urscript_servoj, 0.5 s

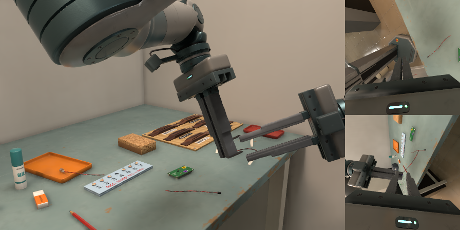R joints 7 3 -73 105 -5 -37 119, 318 313 945, 37 85 -38, -39 -23 -89, 26. L joints 11 59 -29 117 81 -100 147, 323 357 943, -40 -22 -89, 86 24 -45, 4. Torso joints 902. Camera -168 605 1167, 92 -27 -28, -28 -96 -1
servoj([0.1214, 0.0493, -1.2791, 1.8357, -0.0943, -0.6533, 2.0854]) # right
rq_move(203) # right
servoj([0.1846, 1.0297, -0.5137, 2.0414, 1.4074, -1.7505, 2.5676]) # left
rq_move(246) # left
set_torso([0.902])

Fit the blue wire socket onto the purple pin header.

servoj([0.1425, 0.0370, -1.2760, 1.7940, -0.0714, -0.6273, 2.0826]) # right
rq_move(229) # right
servoj([0.1783, 1.0325, -0.5099, 2.0470, 1.4144, -1.7464, 2.5843]) # left
rq_move(254) # left
